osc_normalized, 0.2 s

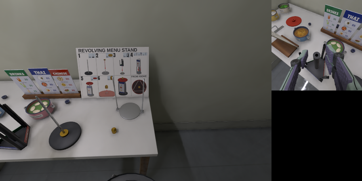R 542 509 245, 65 37 -67, 50 -87 0, 43. Base. Camera 239 -8 551, 74 -7 -67, -9 -100 0

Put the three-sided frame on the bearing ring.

[0.033, 0.016, -0.131, 0.000, 0.000, 0.000, 0.28, 0.000, 0.000, 0.000]
